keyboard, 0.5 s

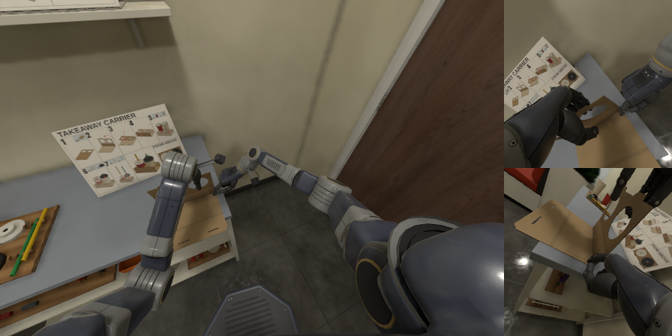R -111 657 440, -14 99 -3, -97 -14 -19, 0, tips 33 78 95, 29 110 121, 6 40 64, -10 37 59, -22 37 55. L -204 507 377, -1 100 0, 40 0 -92, 33, tips 15 -23 125, 21 -71 126, 4 -71 125, -12 -72 121, -27 -73 110. Base. Camera 657, 0 75 66, 100 0 0

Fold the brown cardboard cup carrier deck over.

R> index 0 -1 0 L> a3 f7 s61 i1 z63 thumb 0 26 -2 index 0 -26 -2 middle 0 -32 -1 ring 0 -29 0 little -1 -24 -7
